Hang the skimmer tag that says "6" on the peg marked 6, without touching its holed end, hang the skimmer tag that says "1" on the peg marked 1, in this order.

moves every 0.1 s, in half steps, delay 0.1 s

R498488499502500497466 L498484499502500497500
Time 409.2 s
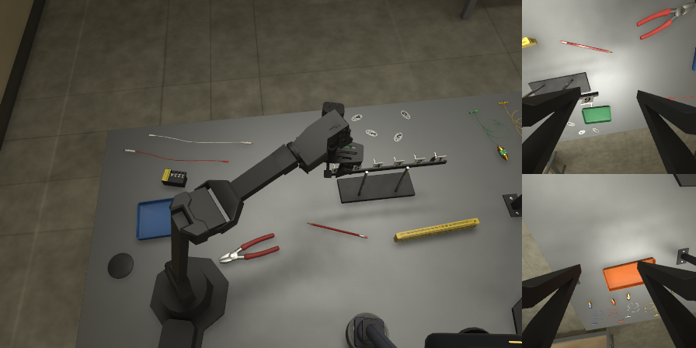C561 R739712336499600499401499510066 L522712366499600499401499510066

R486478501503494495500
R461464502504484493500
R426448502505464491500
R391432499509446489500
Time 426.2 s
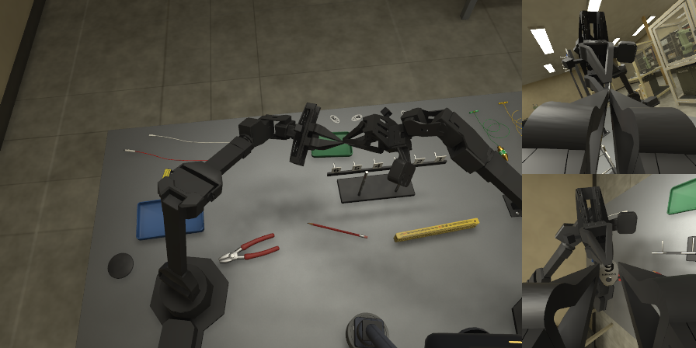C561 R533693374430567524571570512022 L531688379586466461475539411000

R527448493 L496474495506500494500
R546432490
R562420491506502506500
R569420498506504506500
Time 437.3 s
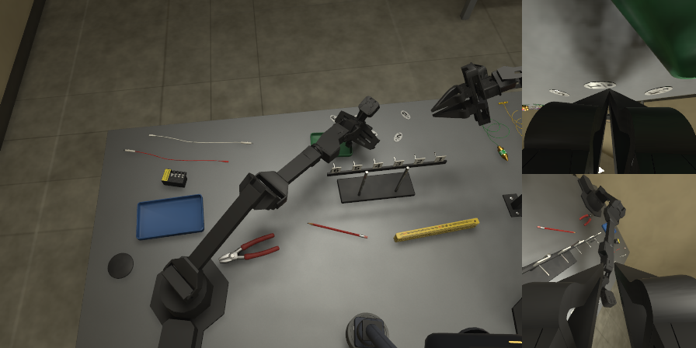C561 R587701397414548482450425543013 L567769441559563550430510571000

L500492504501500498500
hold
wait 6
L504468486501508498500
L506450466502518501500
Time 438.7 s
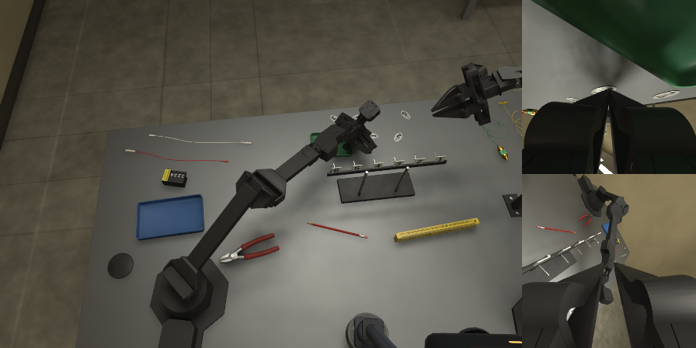C561 R587701397414548482450425543013 L567770436562566543438508578000

L505448412506548490500
L506450410507550485500
L505450414507550481500
L505450419506546478500
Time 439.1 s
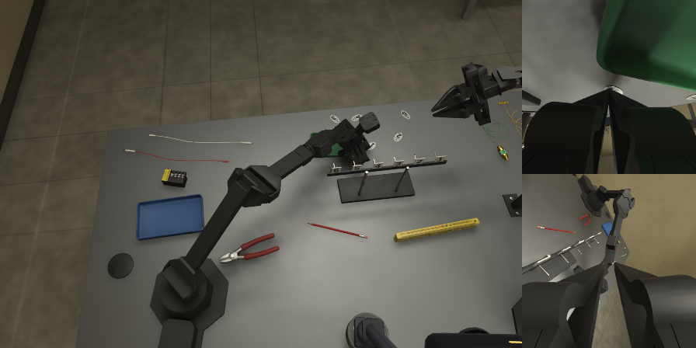C561 R587701397414548482450425543013 L566769423572565524464505593000

L508442437504532482500
L509434454
L511426470
L512420479504500493510
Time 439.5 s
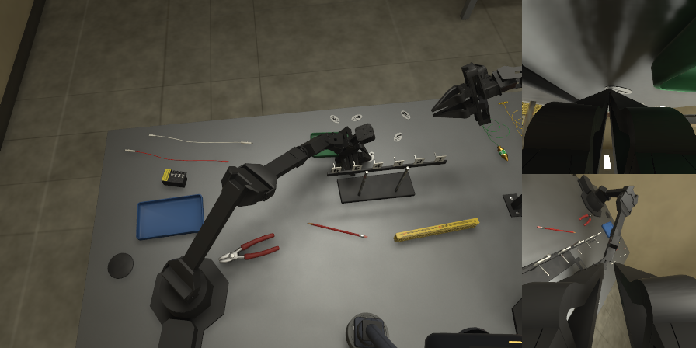C561 R587701397414548483450425543013 L565768413579560510483506598000

L511418490507498492509
hold
hold
hold
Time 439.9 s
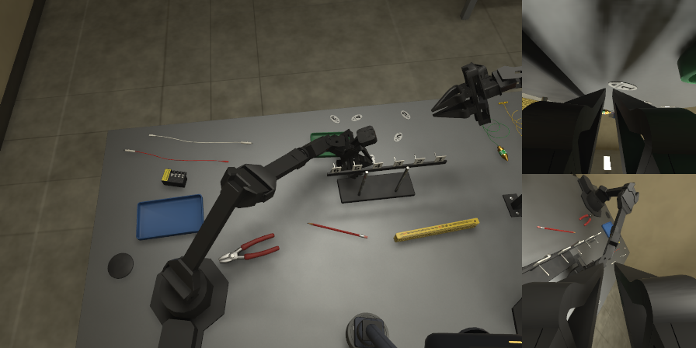C561 R587701397414548483450425543013 L566767409579561509483508598008

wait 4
R503454488
hold
L509432505508494491500
L509434508509484489500
L509434508508478486500
L509434508
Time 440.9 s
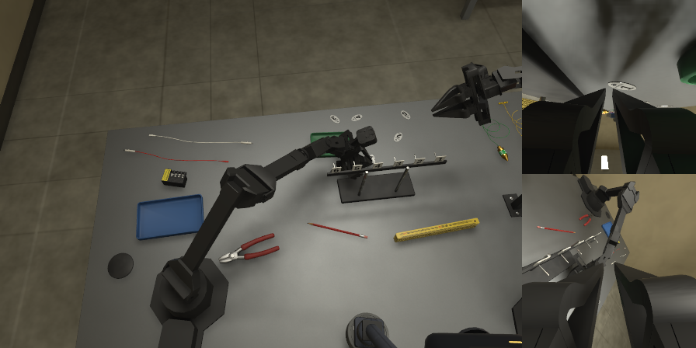C561 R587701397414548483450425542013 L566767410579561512479508597008

hold
hold
hold
hold
hold
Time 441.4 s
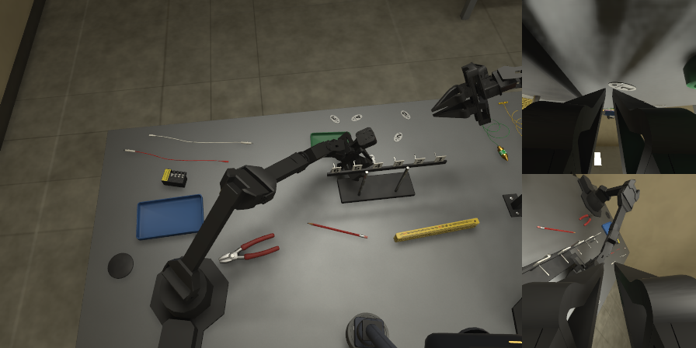C561 R587701397414548483450425542013 L566768410579559517474508596008

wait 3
L503464507505498496500
L500494507503498499500
L501504505502496501500
L501508505
hold
L503500502
hold
hold
